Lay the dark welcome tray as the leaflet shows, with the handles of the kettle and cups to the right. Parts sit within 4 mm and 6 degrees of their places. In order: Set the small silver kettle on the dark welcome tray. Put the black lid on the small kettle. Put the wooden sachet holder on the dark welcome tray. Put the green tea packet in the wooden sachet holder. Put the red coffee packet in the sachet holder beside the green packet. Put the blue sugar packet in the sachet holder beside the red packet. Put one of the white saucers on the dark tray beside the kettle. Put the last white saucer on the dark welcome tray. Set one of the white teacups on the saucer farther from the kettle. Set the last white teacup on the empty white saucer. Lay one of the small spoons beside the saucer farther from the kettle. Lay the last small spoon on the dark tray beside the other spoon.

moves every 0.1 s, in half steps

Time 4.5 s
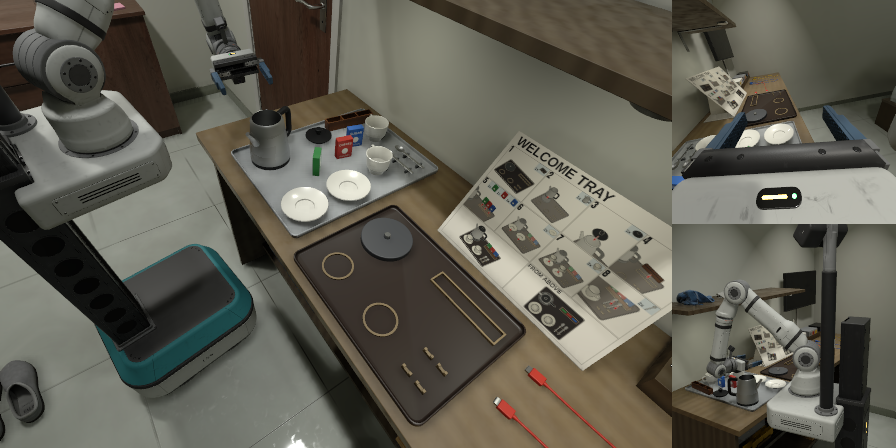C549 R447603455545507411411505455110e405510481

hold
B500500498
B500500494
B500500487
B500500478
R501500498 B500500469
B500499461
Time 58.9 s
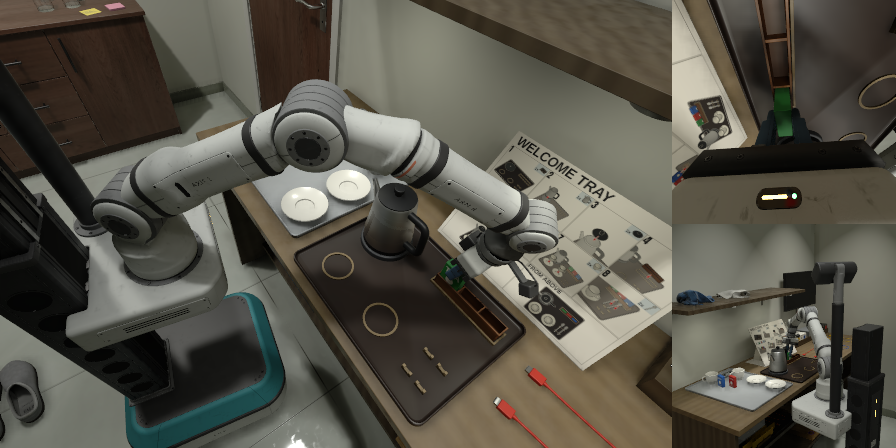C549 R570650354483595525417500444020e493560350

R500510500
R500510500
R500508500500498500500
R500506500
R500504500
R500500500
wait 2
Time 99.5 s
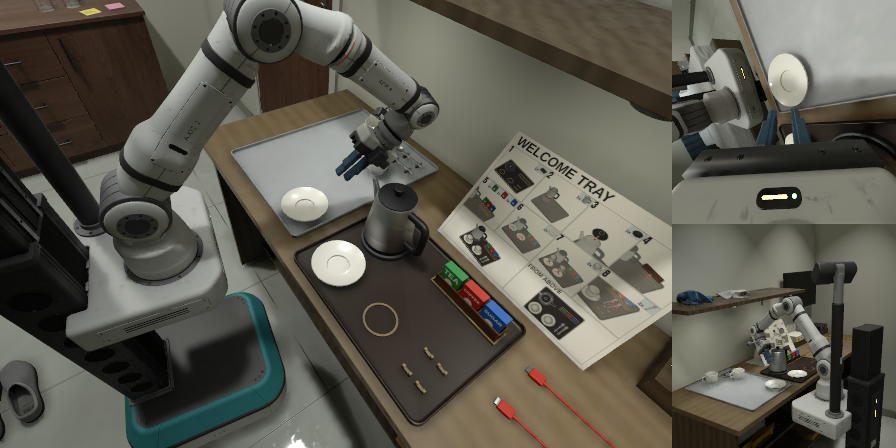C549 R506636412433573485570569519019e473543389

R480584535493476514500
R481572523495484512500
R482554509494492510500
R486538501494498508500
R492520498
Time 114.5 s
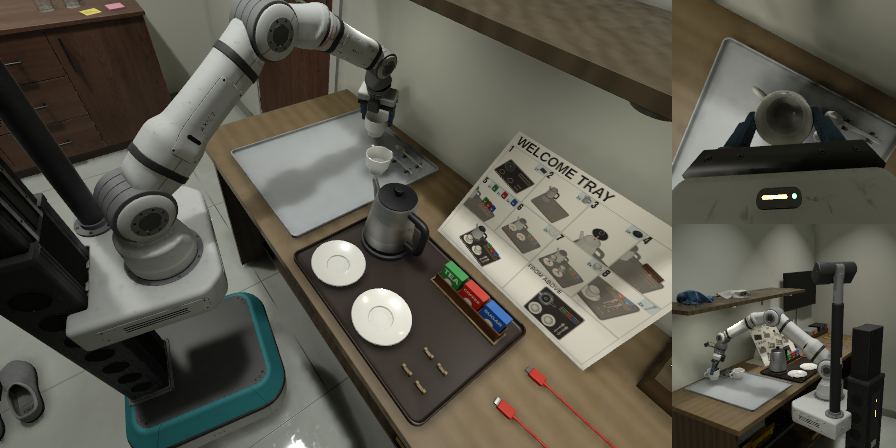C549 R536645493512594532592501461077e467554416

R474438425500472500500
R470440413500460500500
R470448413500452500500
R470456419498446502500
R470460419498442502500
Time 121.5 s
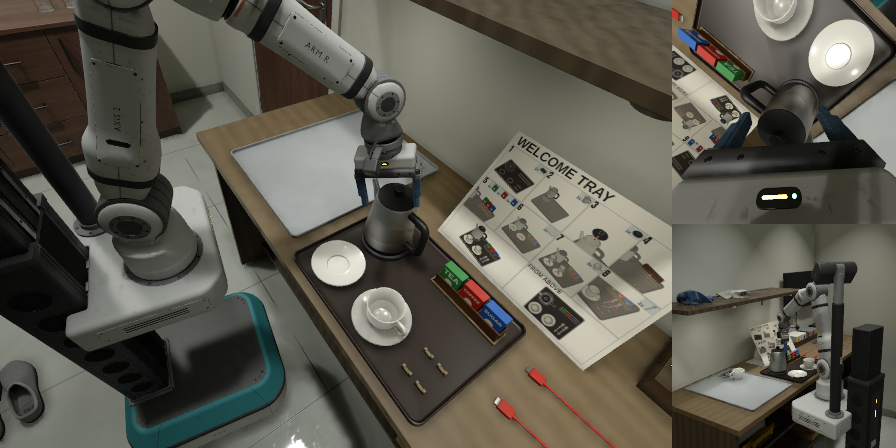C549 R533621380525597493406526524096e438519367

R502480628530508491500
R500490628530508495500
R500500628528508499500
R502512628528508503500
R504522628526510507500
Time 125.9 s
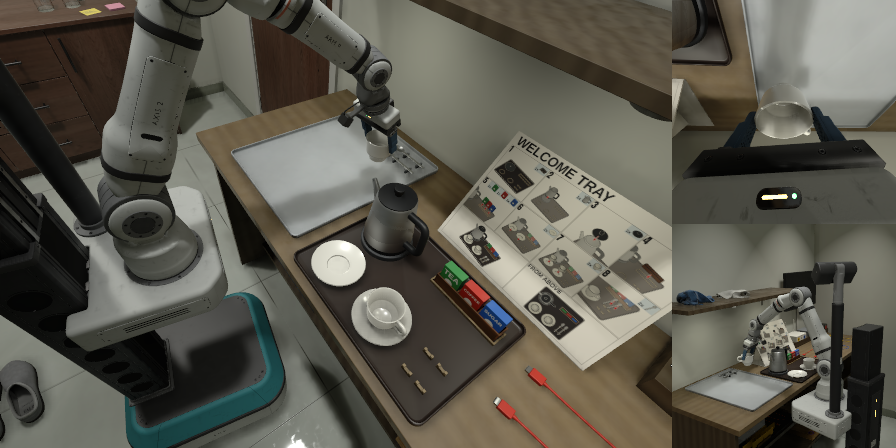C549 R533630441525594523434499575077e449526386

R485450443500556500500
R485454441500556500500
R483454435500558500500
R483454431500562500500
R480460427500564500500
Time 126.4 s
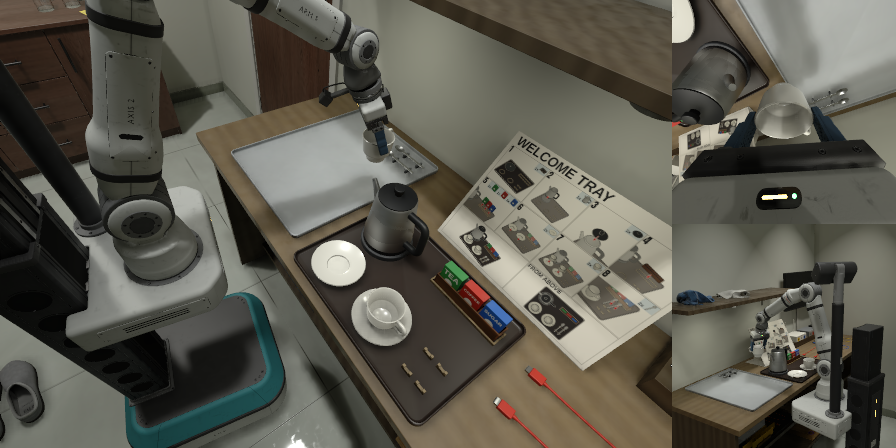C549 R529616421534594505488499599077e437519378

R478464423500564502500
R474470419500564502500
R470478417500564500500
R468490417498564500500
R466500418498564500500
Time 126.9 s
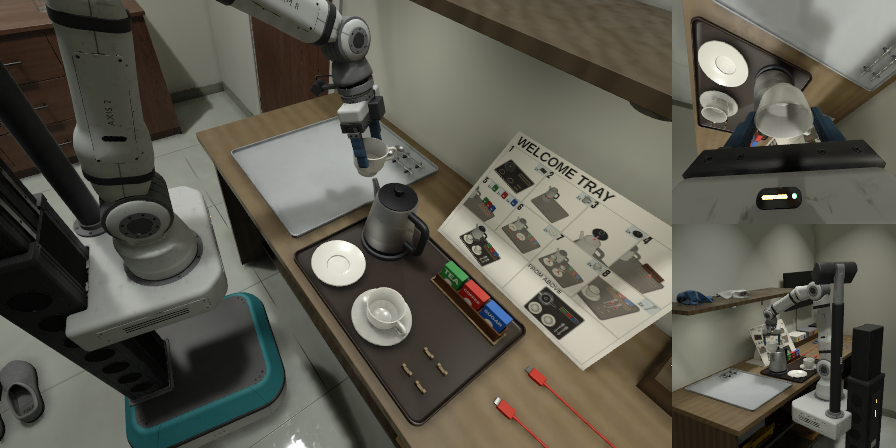C549 R522610401531594486541500591077e427516371

R464516420500564500500
R464530424500564500500
R469542429500564502500
R473552435500564502500
R475558441500564500500
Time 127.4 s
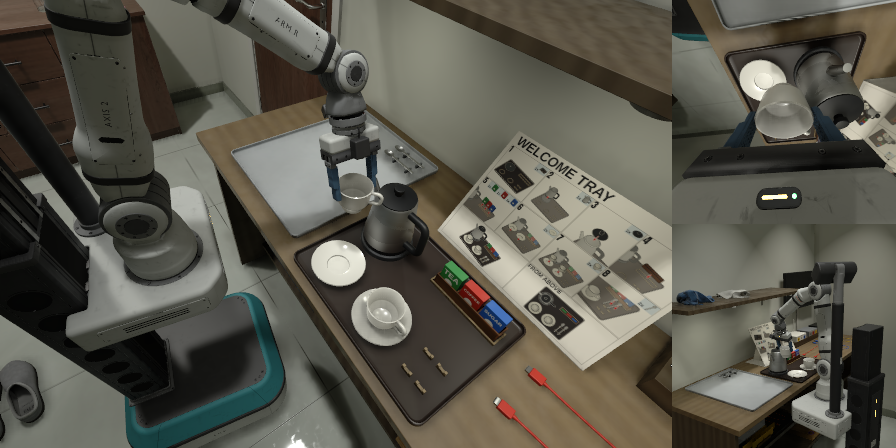C549 R513619381517594471586501552077e428516369

R477562445500564500500
R479568447500564500500
R484574449500560500500
R486574455500548500500
R488570463500532500500
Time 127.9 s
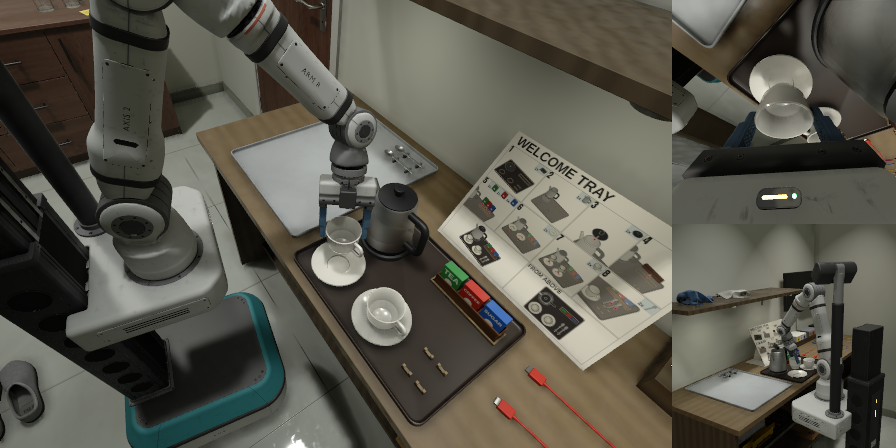C549 R508638367499594467600501498077e441520370

R493558474498516500500
R495542486498506500500
R500522496500502498500
hold
hold
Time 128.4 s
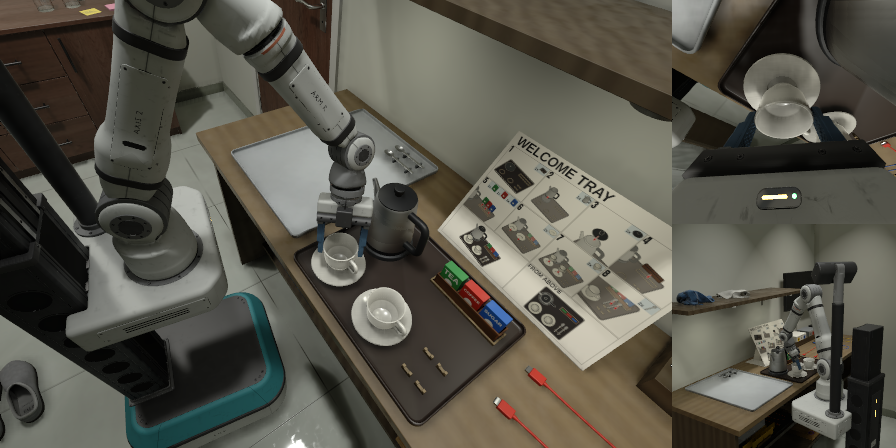C549 R507648363496594466599500490077e448523370

hold
hold
R498502500
R498508500
R500510502500500502500
R500510502
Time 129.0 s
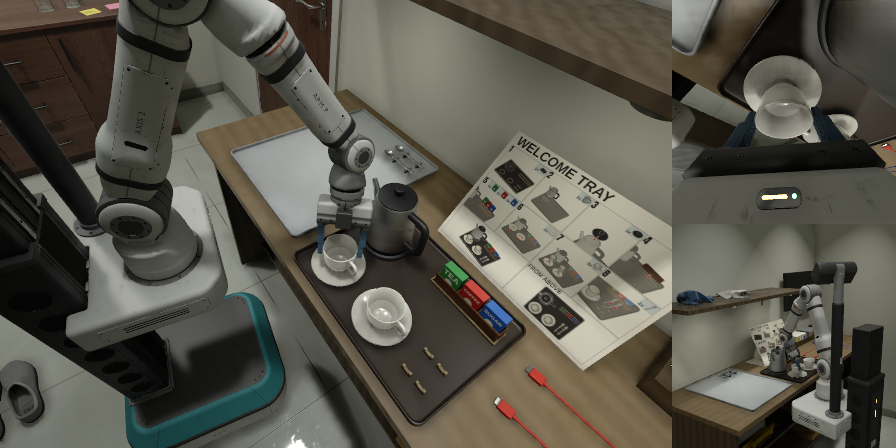C549 R507650363496594466600501490077e450523370

R500508500
R498508500
R500508500
R500506500
R500498500
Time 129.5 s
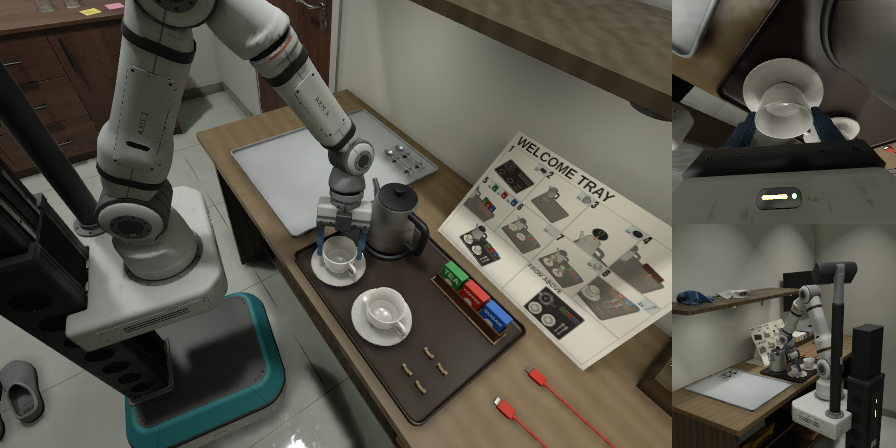C549 R507652363496594466600501490077e451524371

hold
hold
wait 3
R500500500500500500519
hold
hold
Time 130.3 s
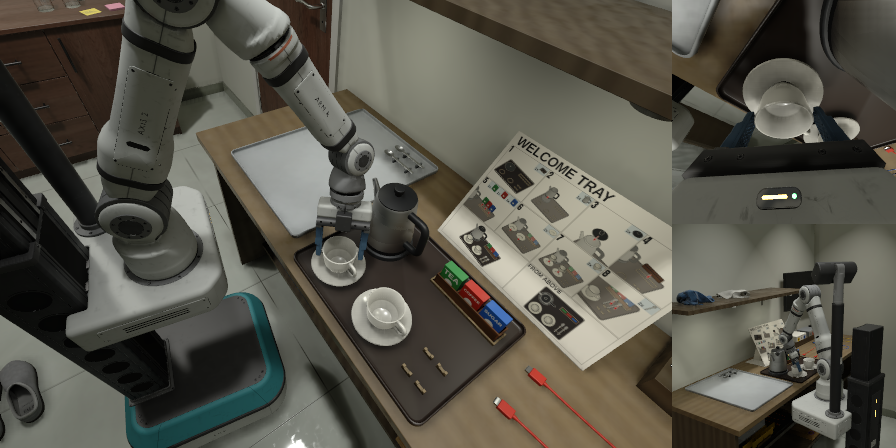C549 R507652363496594466600501490083e451524371

hold
hold
hold
R500474508
R497448518500498498500
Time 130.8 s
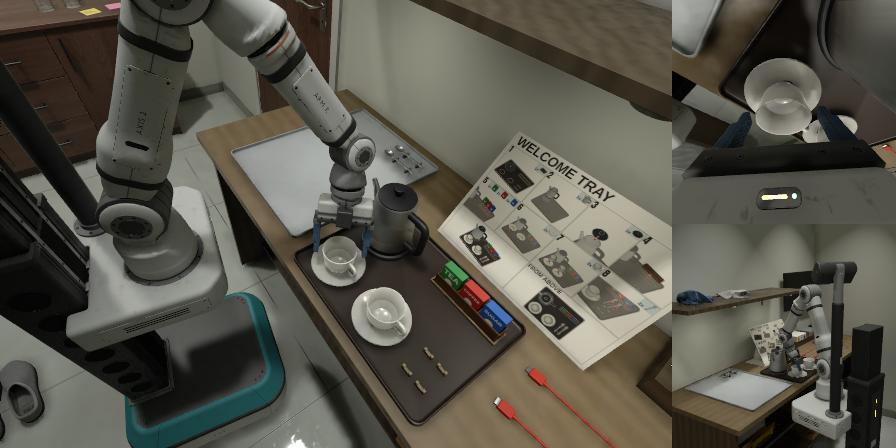C549 R507648364496594466600501490096e450523370

R473428529504492494500
R452422538508488492500
R444430549510484494500
R453446562512480499500
R482468579512476505500
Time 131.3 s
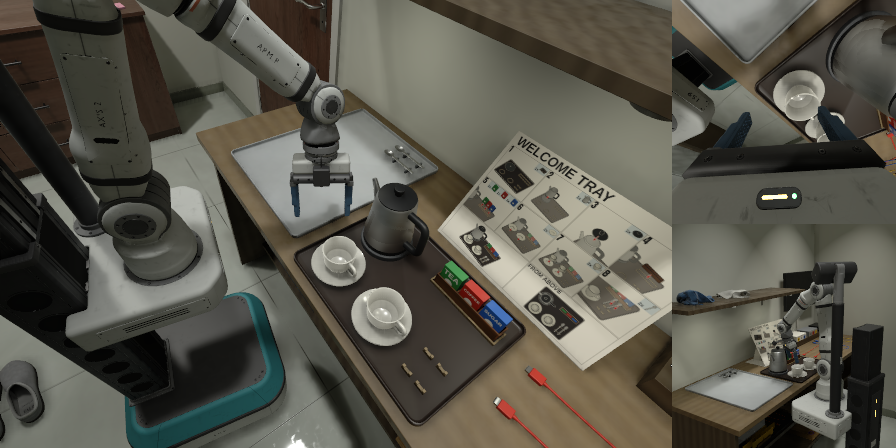C549 R496630378505597474600497505096e425516368

R510484594513476511460
R539498606513478515460
R555508613515480517460
R564514615517480517460
R570516615519480517460
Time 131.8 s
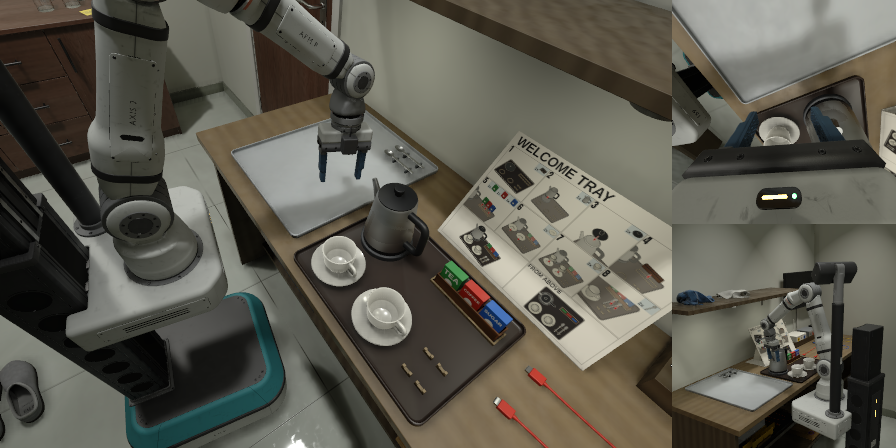C549 R508631407495599487596508525071e439520377

R575520611521482515460
R581526604523486513460
R587530598525486513466
R591534594527486511500
R594538590528486509500
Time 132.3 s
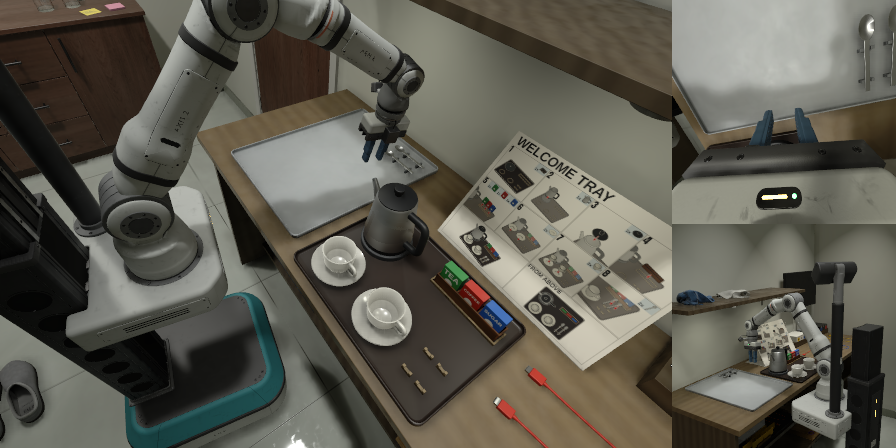C549 R530638435483598507590512541026e463535390

R596540586528486507500
R596542582528488503500
R592544576528488501500
R581544564522490497500
R567542553516492495500
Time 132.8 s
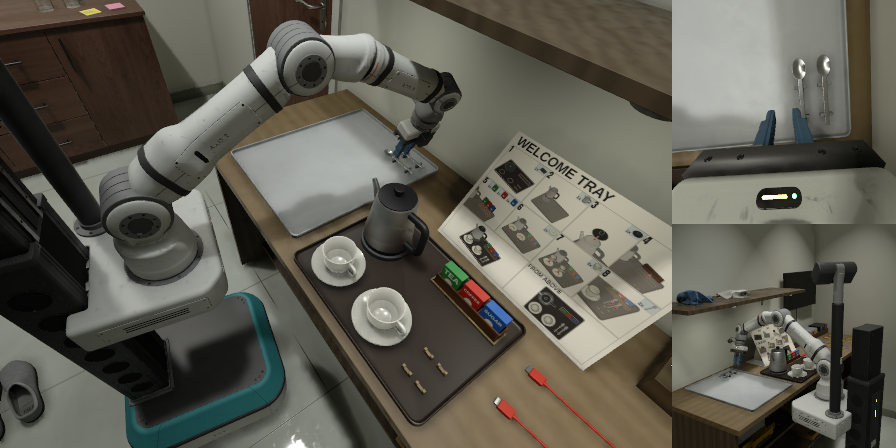C549 R553648455480594526585503553023e484559399

R540538538510496496500
R519536523504498498500
R508522510
hold
R500500498
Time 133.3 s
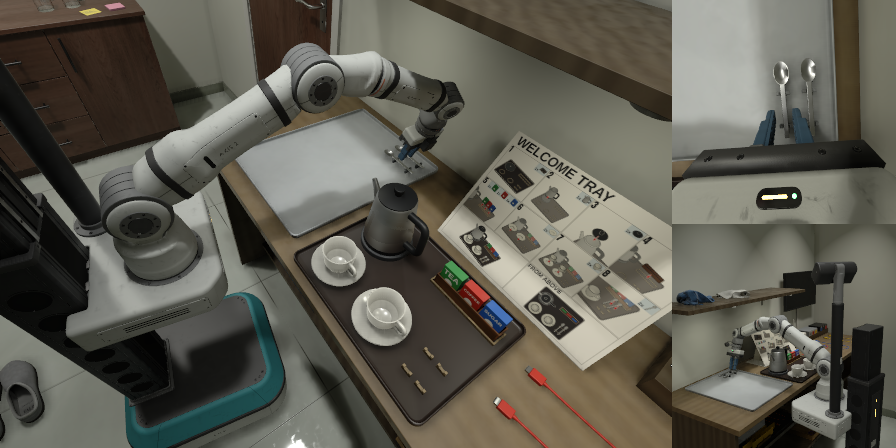C549 R557654460480594529584501555023e489569402

hold
R500502500
R498514504500498500500
R494526508
R492534510
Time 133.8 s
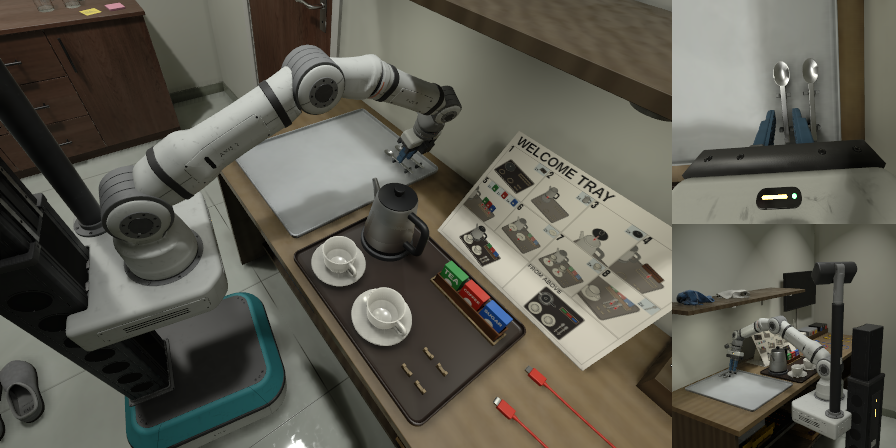C549 R556657460480594528583501555023e490570403

R492534510
R494528508
R496520508
R498510504
hold
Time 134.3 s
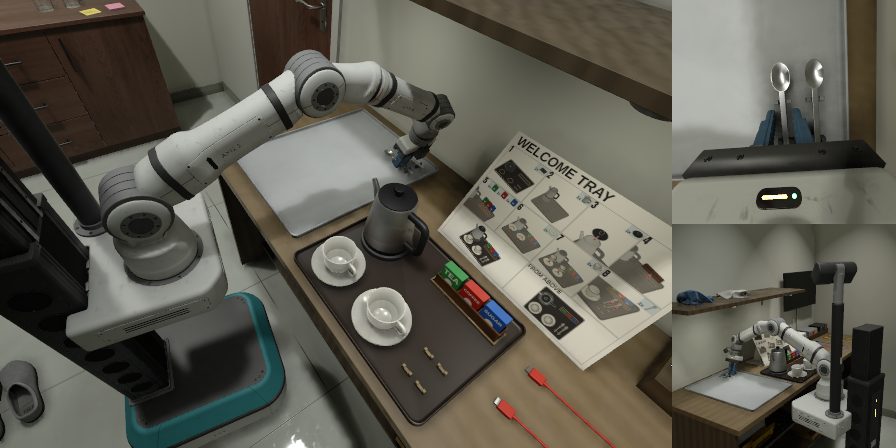C549 R555664462480594528583501555023e490573404

hold
R498500500500500500476
hold
hold
hold
hold
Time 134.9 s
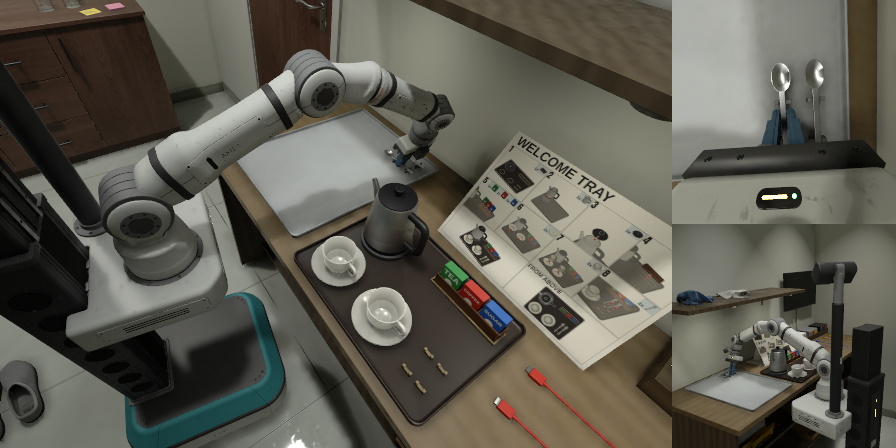C549 R555664462480594528583501555008e490573404

hold
hold
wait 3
R502480496
R501458488
R502446466500502500500
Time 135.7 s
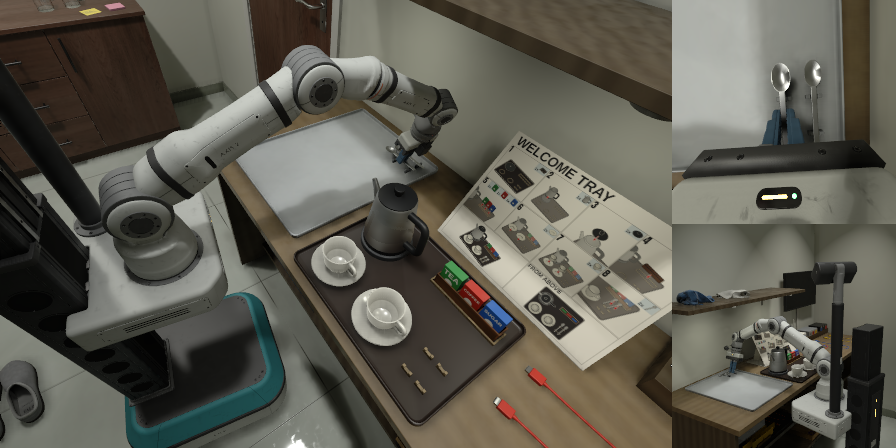C549 R555660461480594528583501555008e489571403

R505444442500506500500
R510440415500516500500
R511438395500524500500
R511440387500530500500
R511444387500536500500
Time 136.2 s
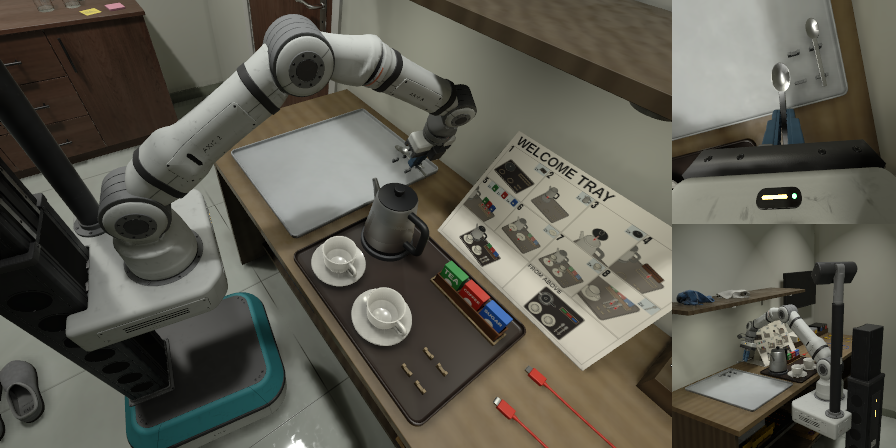C549 R558644438486594532592500540008e484554389

R511446385498538500500
R512448383498538500500
R512454383500538500500
R510458381500538500500
R508460379500538500500
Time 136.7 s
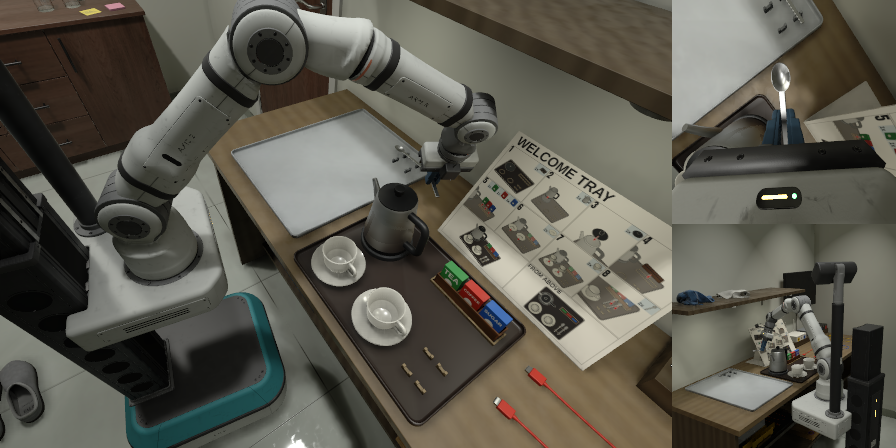C549 R562629403499594535600500501008e476541372

R508464377498538500500
R506472376498538500500
R502480376500538500500
R498490374500538500500
R492500372500538500500
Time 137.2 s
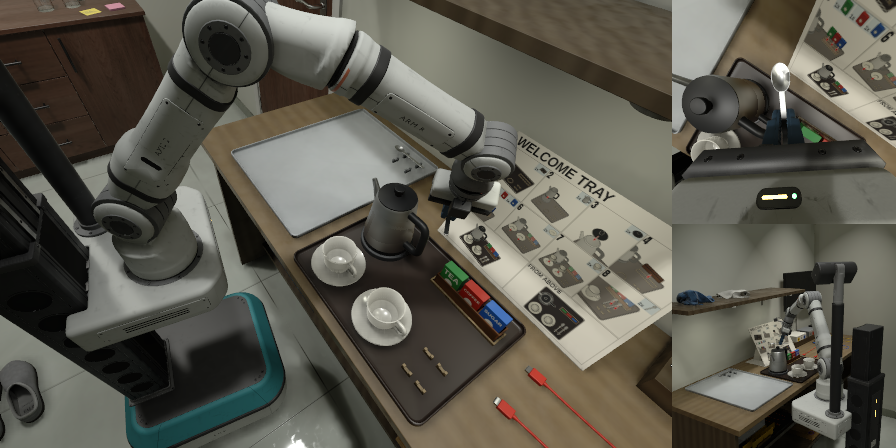C549 R563624369512594533594501466008e469535358

R486512375498538500500
R480520377498538500500
R474530379500538500500
R470538381500538500500
R469550387500538500500
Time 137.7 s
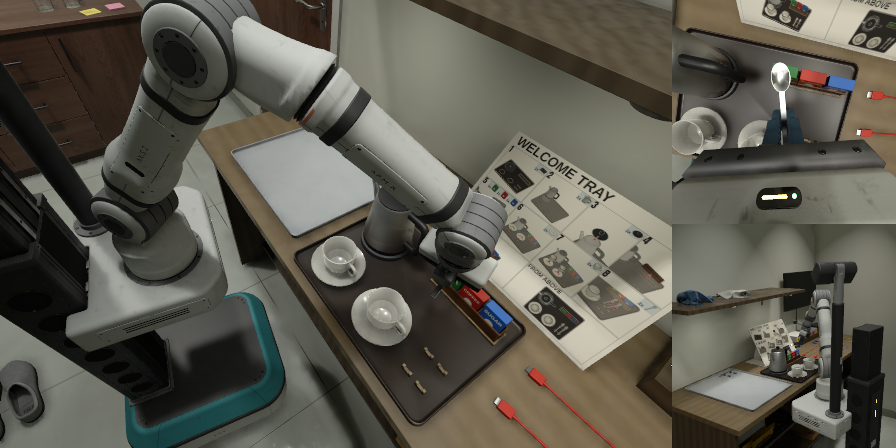C549 R556632335523594527575501434008e464533345

R469562393498536500500
R471574405498532502500
R476582421500526502500
R481580439500518500500
R486570455498510500500
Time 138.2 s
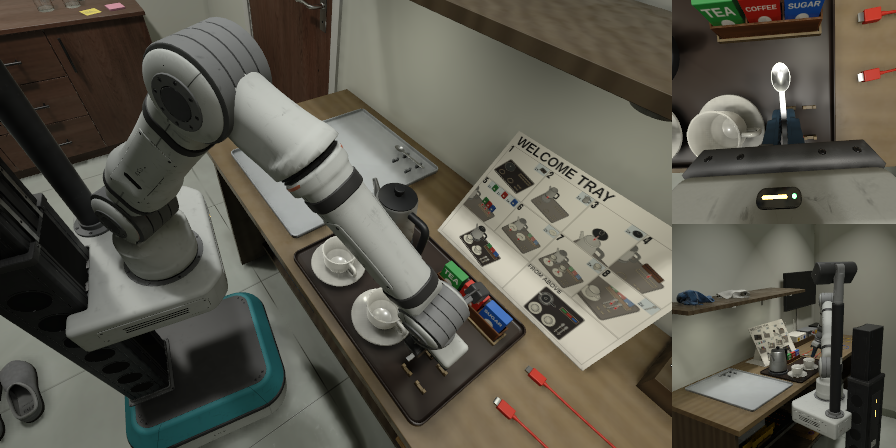C549 R550652313528594521557502418008e467538334

R491554474498504500500
R496542490
R498522496
R500506500
hold
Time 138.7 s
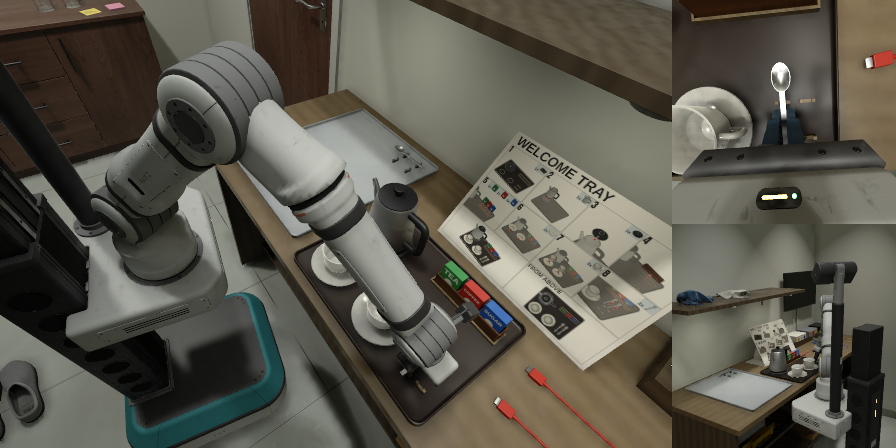C549 R549660311528594520557501418008e470542330

hold
R500500500
R498504500
R498508500500502500500
R500510498
R500510500
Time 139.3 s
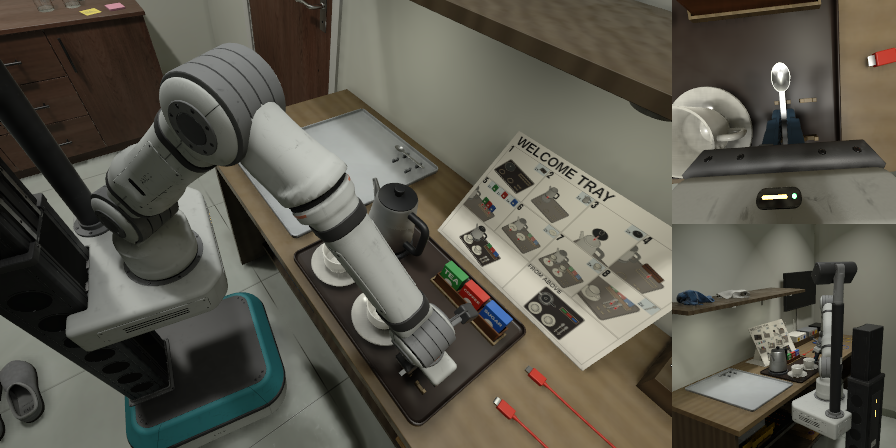C549 R549661311528594520556501417008e471542330

R500510500498500500500
R498510500
R500508500
R500506500
R500504500
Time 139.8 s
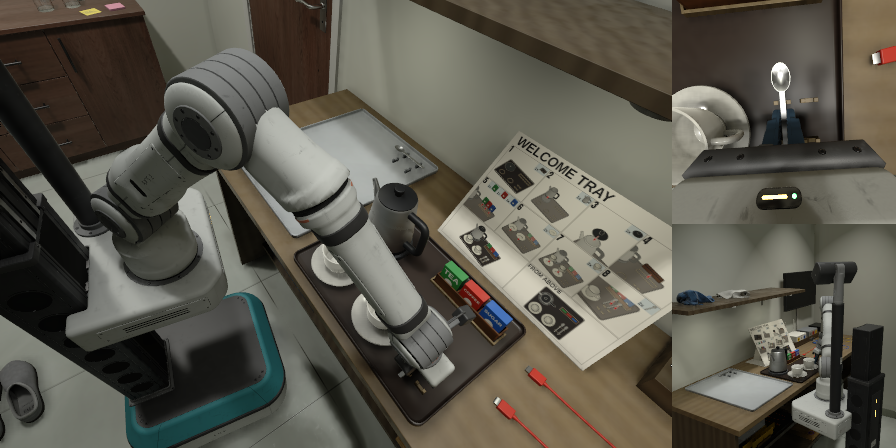C549 R549663311528594519556500417008e472543330

R500500500
hold
hold
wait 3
R500500500500500500516
hold
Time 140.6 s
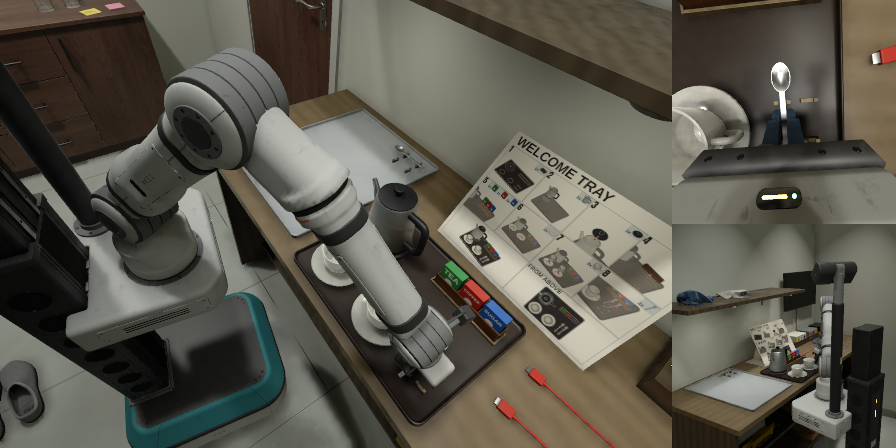C549 R549663311528594519556500417009e472543330

hold
hold
hold
hold
R500492498
R498484496
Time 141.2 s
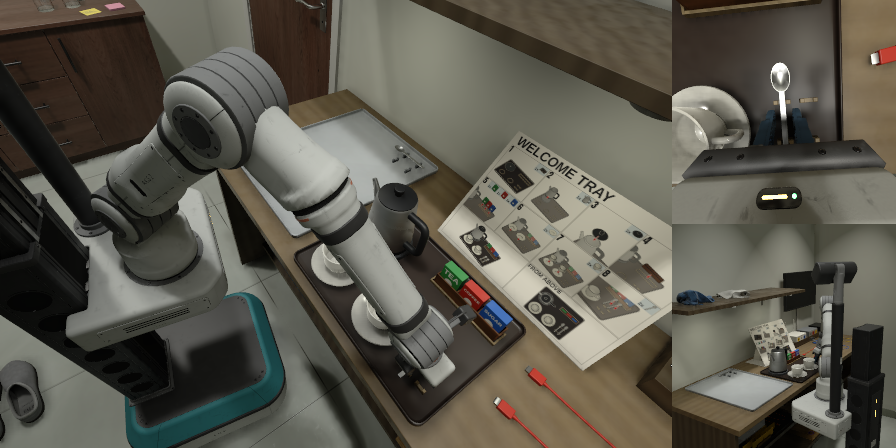C549 R549663310528594519556500417024e471543330

R496480496
R494480496
R494480496
R496478498
R498470506498498496500
